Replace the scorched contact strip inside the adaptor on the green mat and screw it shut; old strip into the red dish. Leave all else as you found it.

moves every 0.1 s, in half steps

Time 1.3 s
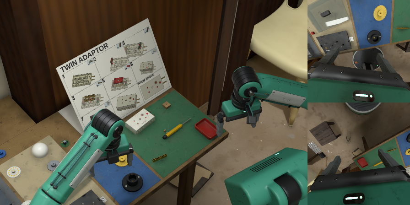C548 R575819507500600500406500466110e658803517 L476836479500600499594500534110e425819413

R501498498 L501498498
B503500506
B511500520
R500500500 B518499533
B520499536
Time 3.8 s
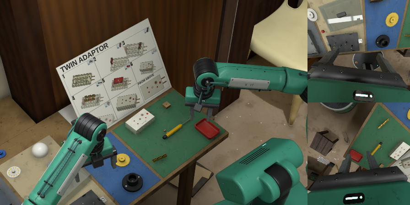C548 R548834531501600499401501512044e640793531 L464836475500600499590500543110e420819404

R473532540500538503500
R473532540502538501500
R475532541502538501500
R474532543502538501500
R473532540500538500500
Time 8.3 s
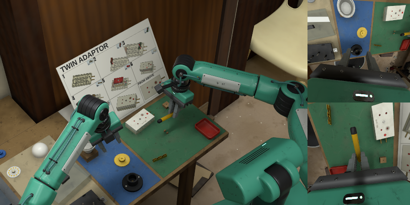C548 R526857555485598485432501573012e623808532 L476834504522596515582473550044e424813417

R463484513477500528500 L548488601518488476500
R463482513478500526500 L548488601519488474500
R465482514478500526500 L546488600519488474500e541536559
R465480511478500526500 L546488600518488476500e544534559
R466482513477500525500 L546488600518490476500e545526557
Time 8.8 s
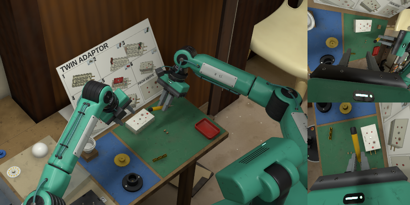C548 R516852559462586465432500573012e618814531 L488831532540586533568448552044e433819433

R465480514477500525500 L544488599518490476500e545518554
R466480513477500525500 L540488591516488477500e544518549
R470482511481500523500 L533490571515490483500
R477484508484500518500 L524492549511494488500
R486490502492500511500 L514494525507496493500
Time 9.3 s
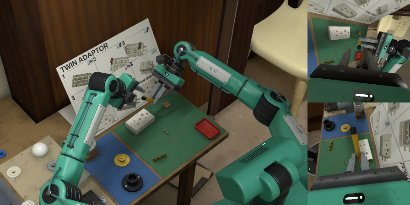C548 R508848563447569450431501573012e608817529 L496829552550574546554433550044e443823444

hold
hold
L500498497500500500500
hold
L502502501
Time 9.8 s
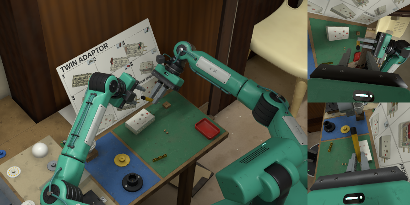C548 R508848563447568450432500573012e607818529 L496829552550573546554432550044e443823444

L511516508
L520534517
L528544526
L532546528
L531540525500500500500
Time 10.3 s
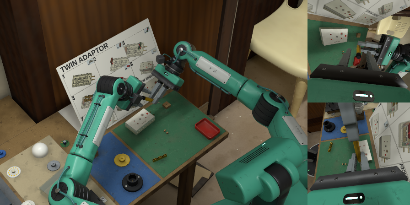C548 R508848563447568450432500573012e607818529 L502840558550573546554432550044e448827448

L526532519
R502496497 L516518509
hold
hold
L500498497500500500460
L501498498500500500460
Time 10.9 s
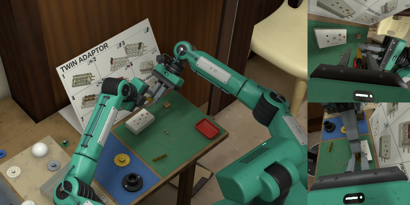C548 R508848563447568450432500573012e607818529 L505843560550573546554432550039e451829450

L501498498500500500461
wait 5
L501496496
hold
hold
hold
R501498498500502500529
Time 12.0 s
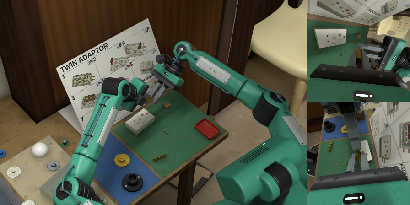C548 R508848563447568450431500573012e607818529 L505843560550573546554432550013e451829450

hold
R501498498
hold
R508488503
R521472515
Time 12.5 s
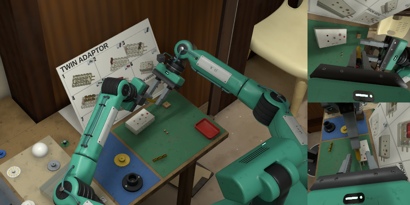C548 R508847563446568450432500573041e608817529 L505843560550573546554432550013e451829450

R525478523499498502536
R516504522498496503500
R499538512495494504500 L497498498496500505500
R480568498494492505500 L492496497488500513500
R472576487495494506500 L492494494482500522500
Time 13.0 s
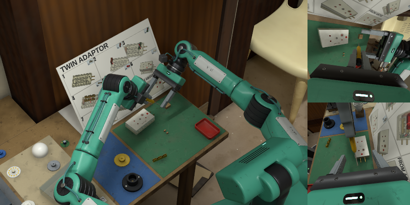C548 R508855568446564445428500570077e600818527 L504843560545579541558439554013e452827452

R478560486496496505500 L492492494478500526500
R489536492 L490492493476500527500
L490490493476500527500
R502500494500500500500 L487490493476500527500e537442534
L487490493476500527500
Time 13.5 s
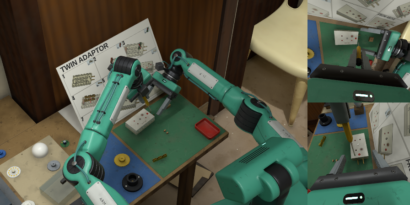C548 R506862567446562443427500569077e592820524 L500841559524595521569468564013e459812460

L487490493477500528500
L489490492476500530500
L489488492477500525500
L490488493481500523500
L492492494488500516500
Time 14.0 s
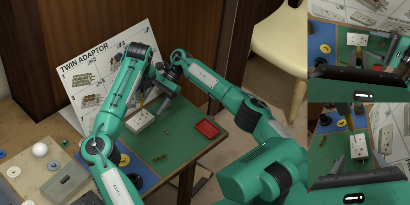C548 R506862567446562443427500569077e592820524 L497839558502600501573498568013e471801468

R502498494 L496496495494500508500
hold
hold
hold
hold
R492508484 L500504497
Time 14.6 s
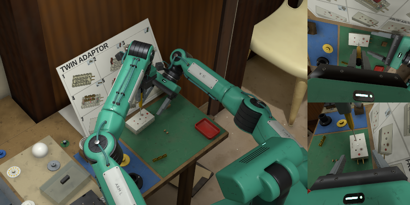C548 R506862567446562443427500569077e591820523 L497839558500600500573500568013e473800469

R480520473 L498510499
R476526468 L498512499
R480524473 L498510499
R488512482 L501506498
hold
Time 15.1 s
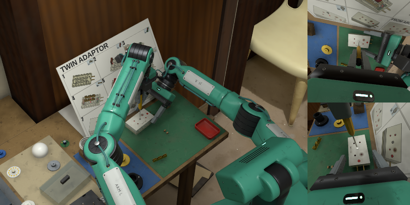C548 R501868562446562443427500569077e591824522 L496842558500600500573500568013e473802469

L500498497
R504498495500500500460
R502498494500500500460
R502498494500500500460
R504496495500500500460
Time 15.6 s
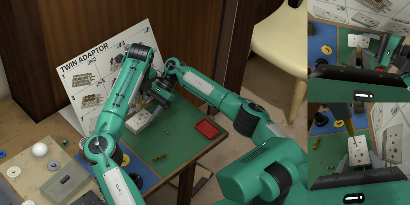C548 R500868562446562443427500569057e591824522 L496842558500600500573500568013e473802469

R504496495500500500490
R501496496502500501490 L502506497
R501496496502500501490 L502514497
L500510497
hold
hold
R504496495500500500500
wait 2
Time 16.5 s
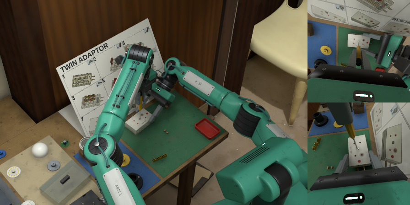C548 R500868562446562443428500569057e591824522 L497843558500600500574500568013e473803469

L500498497500514500500
L500492497500534500500
L500492497500558500500
L500494497500578500500e506492505
R502498494 L500498497502586501500
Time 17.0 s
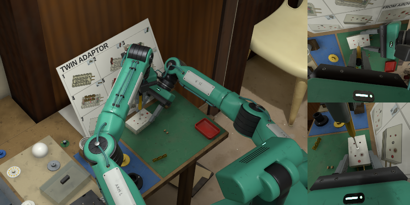C548 R500868562446562443427500569057e591824522 L496843558500600499594500533013e473802469

R502498494 L501496496502586501500
L502498497500588500500
Re488496496 L501498498500588500500e509492504
L502498497500588500500
L500496497500582500500
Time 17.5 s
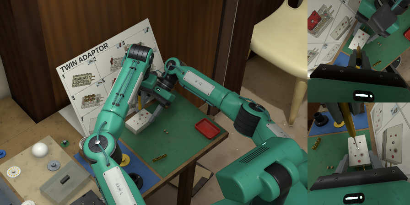C548 R500868562446562443427500569057e591824523 L497843558500600500588500453013e472800469

L500498497500550500500
L501498496500518500500
hold
hold
L502502497
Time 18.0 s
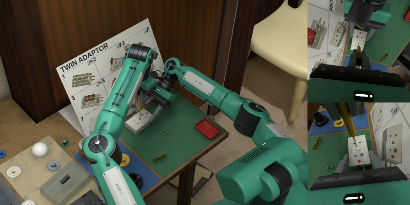C548 R500868562446562443427500569057e591824523 L497842558500600500575499434013e472800469

L502504497502500501500
L498502499
L496500502
L501500498
L505498494
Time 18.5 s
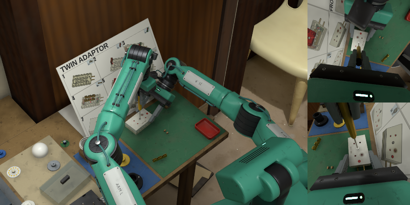C548 R500868562446562443428500569057e591824523 L496844558500600500575500434013e473801469

L502500494
L500502497
hold
hold
hold
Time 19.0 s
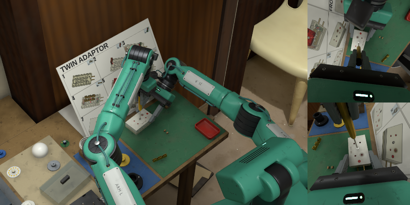C548 R500868562446562443427500569057e591824522 L497844558500600500575500434013e472801469

L500502497500454500500
L498502499500406500500e509504504
L500502497500390500500
L500502497500388500500
L498502496501388498500e503504502
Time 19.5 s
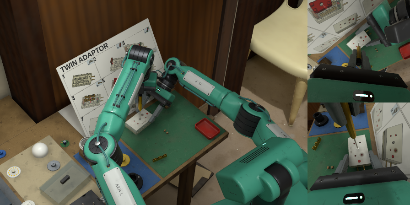C548 R500868562446562443427500569057e591824522 L497844558500600500600500503013e473802469

Re488496496 L498502496501388498500
L498502496500388500500
L500500497500388500500
L500502497500388500500e508504503
L500502497500388500500
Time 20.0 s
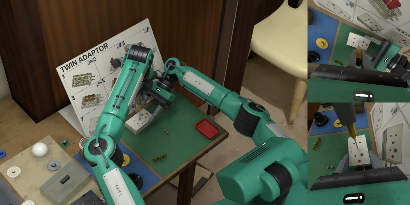C548 R500868562446562443428500569057e591824522 L496844558500600500547500588013e473803469

L501502496500388500500
L501502496500388500500e504508498
L501502496500388500500
L501502496500388500500
L501502496500388500500
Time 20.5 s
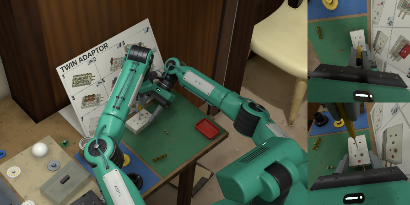C548 R500868562446562443428500569057e591824522 L496843558500600500456500590013e473805469

L501500496500398500500e506506499
L501496496500452500500
L500490497500512500500
L500490497500560500500
L502492497500592500500
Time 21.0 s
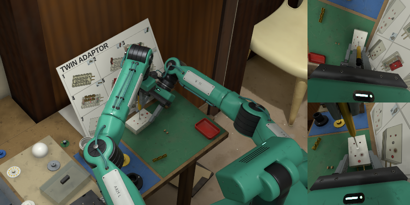C548 R500868562446562443427500569057e591824523 L496842558500600500429500571013e473805469

L502496497500604500500
L500498497500606500500e505488504
L498498499500606500500
L498496499500606500500
L501498498500606500500
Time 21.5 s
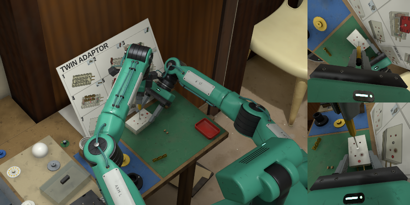C548 R500868562446562443427500569057e592824523 L496842558500600500511500599013e473803469

L502498497502608501500e503492502
L502498497502608501500
L500496497500606500500
L501498498499606502500
L501498498499606502500
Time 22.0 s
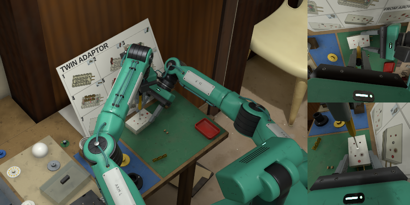C548 R500868562446562443427500569057e591824523 L496842558500600500594500535013e473802469

L502498497500606500500e506494505
L502498497500606500500
L501496496502608501500
L501498496500600500500
L501502496500562500500
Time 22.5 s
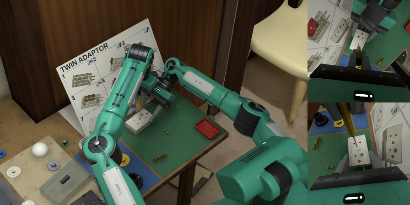C548 R500868562446562443428500569057e591824522 L496842558500600500581500441013e473801469

L502504497
L498502499
L497500500500500500500
L501500496
L505500494
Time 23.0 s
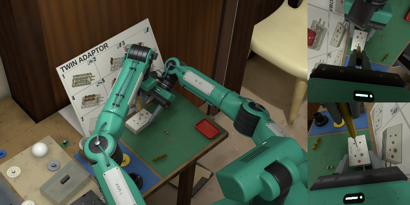C548 R500868562446562443428500569057e591824522 L496843558500600500575500434013e473801469

L504500495
L500502497
hold
hold
hold
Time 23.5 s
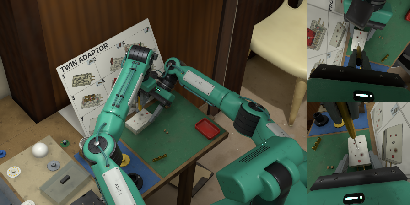C548 R500868562446562443427500569057e591824522 L497843558500600500575500434013e472802469

L500502497500454500500e506498505
L500502497500408500500
L500502497500390500500
L500502497500388500500e508504503
L500502497501388498500
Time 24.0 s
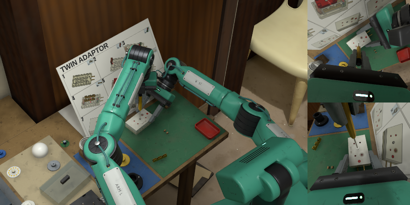C548 R500868562446562443427500569057e591824522 L497843558500600500599500512013e473802469

L497502498501386498500
L498502499500386500500
L500502497500388500500e508504503
L498502496500388500500
L498502496501386498500
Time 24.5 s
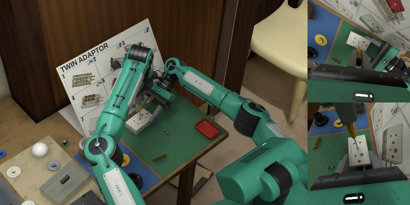C548 R500868562446562443427500569057e591824523 L496843558500600500539500592013e473803469

L498502496500386500500
L501502496500388500500e506506502
L501502496500388500500
L501502496500386500500
L501502496500386500500
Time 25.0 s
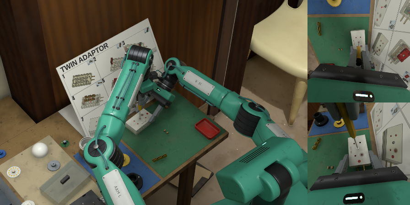C548 R500868562446562443427500569057e591824522 L496843558500600500439500579013e473805469

L501500496500398500500e506504502
L501496496500450500500
L500490497500510500500
L500490497500560500500
L500492497500592500500
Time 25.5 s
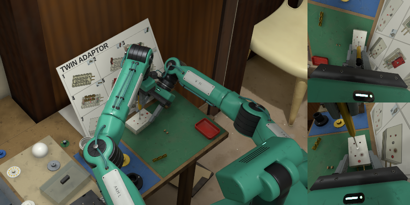C548 R500868562446562443427500569057e591824523 L496842558500600500437500578013e473805469

L500496497499604502500
Re486498495 L501498498499606502500e508490503
L501498498500606500500
L500496497500606500500
L500498497500606500500
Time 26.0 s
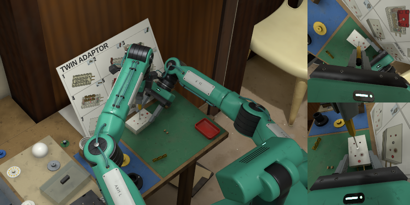C548 R500868562446562443427500569057e591824523 L496842558500600500531500595013e473803469

L501498498500606500500e506492502
L501498498500606500500
L501496498500606500500
L502498497500608500500
L502498497500608500500e506494505
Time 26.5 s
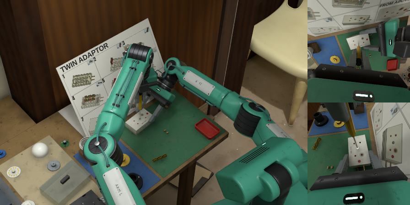C548 R500868562446562443427500569057e591824523 L496842558500600500594500534013e473802469

L500498497500606500500
L500496497502606501500
L502498497502606501500
Re488498496 L502498497499600502500e508494503
L504502495499562502500
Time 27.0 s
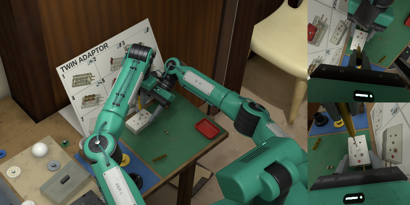C548 R500868562446562443427500569057e591824523 L497842558500600500577500436013e473800469

L501502496500522500500
L498502499
L497500500
L501500496
L505500494502500501500
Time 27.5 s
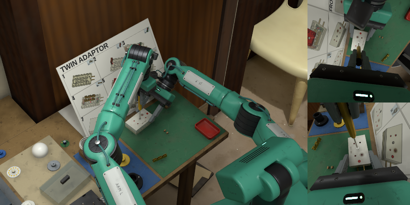C548 R500868562446562443427500569057e591824523 L497843558500600500575500433013e473801469

L504500495
L500502497
hold
hold
hold
L500502497500454500500
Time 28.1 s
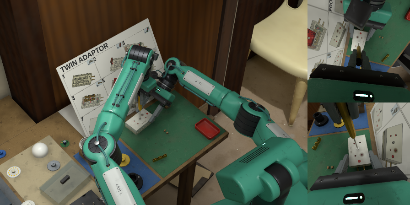C548 R500868562446562443427500569057e591824523 L497843558500600500575500433013e472801469

L500502497500406500500
L500502497500388500500e508504503
L500502497501388498500
L498502499501388498500
L498502499500386497500e509506504
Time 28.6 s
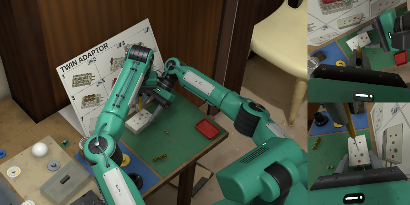C548 R500868562446562443427500569057e591824523 L497843558500600500597500523013e473802469

L500502497500386500500
L498502496500388500500
L498502496500388500500
L499502494501386498500e502508501
L501502496502386501500
